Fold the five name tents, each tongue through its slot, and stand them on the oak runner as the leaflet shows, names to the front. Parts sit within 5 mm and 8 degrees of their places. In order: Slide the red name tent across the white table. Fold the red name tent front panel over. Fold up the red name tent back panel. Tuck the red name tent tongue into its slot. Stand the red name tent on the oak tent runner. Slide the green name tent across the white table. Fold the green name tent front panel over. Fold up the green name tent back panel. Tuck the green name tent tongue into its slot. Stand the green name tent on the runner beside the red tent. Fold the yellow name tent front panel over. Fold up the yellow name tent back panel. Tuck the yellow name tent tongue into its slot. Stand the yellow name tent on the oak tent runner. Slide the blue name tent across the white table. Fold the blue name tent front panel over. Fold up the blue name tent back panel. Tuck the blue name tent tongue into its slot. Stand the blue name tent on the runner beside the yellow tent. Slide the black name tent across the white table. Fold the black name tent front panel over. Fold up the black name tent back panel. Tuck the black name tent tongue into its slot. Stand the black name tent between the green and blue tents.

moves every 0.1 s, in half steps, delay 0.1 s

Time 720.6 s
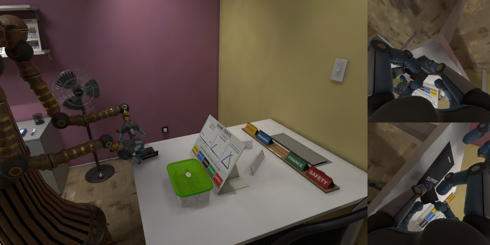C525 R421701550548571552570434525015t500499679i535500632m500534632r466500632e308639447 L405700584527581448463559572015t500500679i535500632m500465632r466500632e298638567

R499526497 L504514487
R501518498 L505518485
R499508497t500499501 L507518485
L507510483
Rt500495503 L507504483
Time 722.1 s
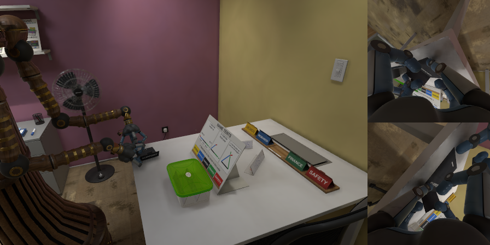C525 R421705550549570552570433525011t500503677i535500632m500534632r466500632e309639447 L408702578527581448463559572018t500503680i535500632m500465632r466500632e298638566

L502476492
Rt500487506 L503472490500502500500
R496504499 L506472489499508496500
Rt500487507 L508472488501514492500
R496504499 L509472486501516490500
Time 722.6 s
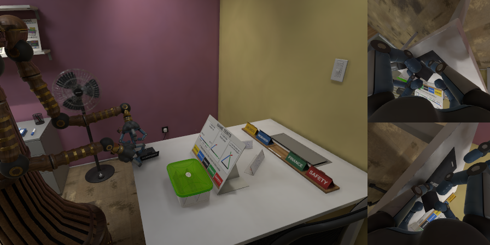C525 R421704550549570552570433525013t500502677i535500632m500534632r466500632e309639447 L410695575527580447467559573015t500500678i535500632m500465632r466500632e299638565

R496502499t500487507 L507476485499518489500
R496502499t500487506 L497492501499518491500
R494502498t500486506 L487510521499518491500
Rt500486506 L482530536499518489500
R494502500t500488505 L483542541501516490500e518496508
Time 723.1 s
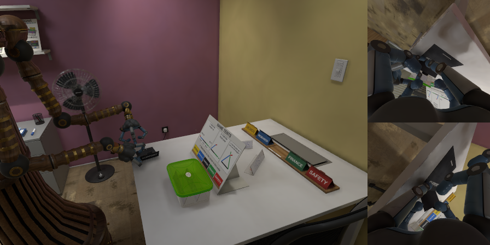C525 R422704550549570552570433525016t500499679i535500632m500534632r466500632e309639447 L409693577525578442486562577015t500500678i535500632m500465632r466500632e301637567

L494548519501516492500
R496506499t500490504 L508546494501516492500
Rt500490505 L520526483501516490500
L526500477503516490500
L521478473503516490500
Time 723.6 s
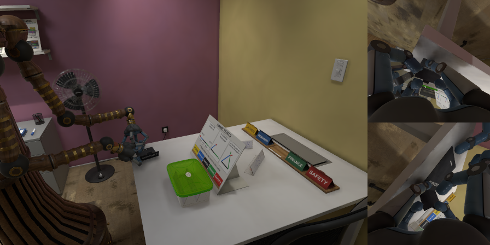C525 R421703551549570552570433525017t500497680i535500632m500534632r466500632e309639447 L411703578522575438504563578015t500500678i535500632m500465632r466500632e308635568

Rt500492504 L517464472501518490500
Rt500492504 L516466469501518492500
Rt500493504 L517474466501516492500
L518482464499516489500
L520488462499516491500
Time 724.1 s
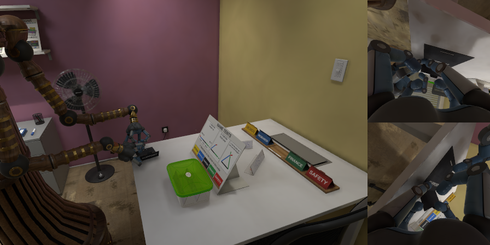C525 R421704551549570552570433525016t500499680i535500632m500534632r466500632e308639447 L416696570518574435523561576015t500500678i535500632m500465632r466500632e311634568

Rt500490504 L520496464499510496500
L517502468
Rt500492504 L510506474
L509508480501500498500
R496504499t500493503 L505506485
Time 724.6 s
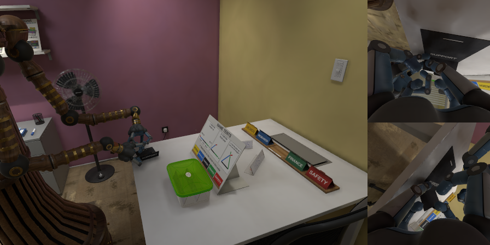C525 R421703551548570552570433525016t500499680i535500632m500534632r466500632e308639447 L421696561516573434529560574015t500500678i535500632m500465632r466500632e314633566

Rt500493503 L502502494
R496502499t500492504 L491494516
R499500497t500493503 L478488535
L470496549
R496500499t500493503 L471508552500498500500
